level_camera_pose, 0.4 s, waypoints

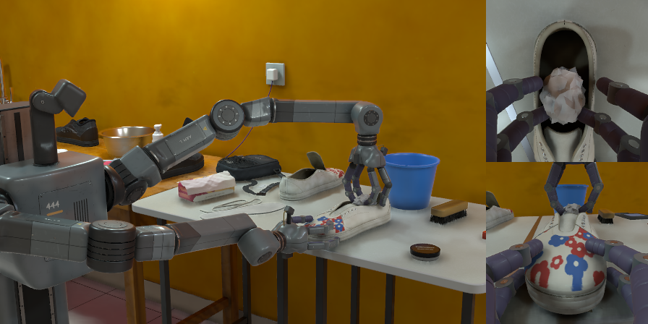R 209 659 1876, 70 6 71, 71 -1 -70, 53, tips 22 -39 175, 22 33 175, -22 60 176, -22 -64 176. L 371 614 2012, 1 100 2, 62 1 -78, 67, tips 22 46 176, 22 -40 174, -22 -32 174, -22 23 172. Camera 1545, 0 23 97, 100 2 0
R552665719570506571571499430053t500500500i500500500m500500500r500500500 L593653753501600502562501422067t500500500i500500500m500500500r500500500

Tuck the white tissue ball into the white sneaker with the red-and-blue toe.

R552665718570507571571500430038t500501500i500493498m500485500r500517500 L592652753500600500562500421110i500458499m500440494r500570496
